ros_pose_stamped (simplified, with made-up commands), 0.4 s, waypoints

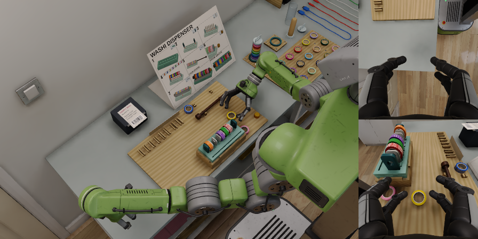R 483 -104 75, -1 82 -58, 100 1 0, 93, tips 18 -64 147, 18 45 147, -18 33 147, -18 -33 147. L 405 533 207, 9 -24 -97, -100 -1 -9, 49, tips 18 33 146, 18 -33 147, -18 -66 146, -18 46 147. Base. Camera -86 640 1462, 42 -33 -84, -68 -74 -5
right_pose: {position: {x: 0.4826, y: -0.1040, z: 0.0754}, orientation: {x: -0.623, y: -0.632, z: -0.324, w: 0.327}}
right_gripper: {position: 0.0931}
right_thumb: {thumb_x: 0.0184, thumb_y: -0.0637, thumb_z: 0.1472}
right_index: {index_x: 0.0184, index_y: 0.0454, index_z: 0.1469}
right_middle: {middle_x: -0.0184, middle_y: 0.0325, middle_z: 0.1469}
right_ring: {ring_x: -0.0184, ring_y: -0.0326, ring_z: 0.1469}
left_pose: {position: {x: 0.4049, y: 0.5328, z: 0.2071}, orientation: {x: 0.700, y: -0.702, z: 0.118, w: 0.055}}
left_gripper: {position: 0.0494}
left_thumb: {thumb_x: 0.0185, thumb_y: 0.0326, thumb_z: 0.1464}
left_index: {index_x: 0.0184, index_y: -0.0328, index_z: 0.1467}
left_middle: {middle_x: -0.0184, middle_y: -0.0658, middle_z: 0.1463}
left_ring: {ring_x: -0.0184, ring_y: 0.0461, ring_z: 0.1465}
base: {forward: 0.0000, left: 0.0000, turn_left: 0.000}

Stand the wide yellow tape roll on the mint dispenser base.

right_pose: {position: {x: 0.4828, y: -0.1040, z: 0.0721}, orientation: {x: -0.623, y: -0.632, z: -0.324, w: 0.327}}
right_gripper: {position: 0.0992}
right_thumb: {thumb_x: 0.0184, thumb_y: -0.0696, thumb_z: 0.1462}
right_index: {index_x: 0.0184, index_y: 0.0453, index_z: 0.1468}
right_middle: {middle_x: -0.0184, middle_y: 0.0333, middle_z: 0.1471}
right_ring: {ring_x: -0.0184, ring_y: -0.0333, ring_z: 0.1471}
left_pose: {position: {x: 0.4049, y: 0.5329, z: 0.2071}, orientation: {x: 0.700, y: -0.702, z: 0.118, w: 0.055}}
left_gripper: {position: 0.0492}
left_thumb: {thumb_x: 0.0185, thumb_y: 0.0325, thumb_z: 0.1464}
left_index: {index_x: 0.0184, index_y: -0.0333, index_z: 0.1464}
left_ring: {ring_x: -0.0184, ring_y: 0.0462, ring_z: 0.1465}
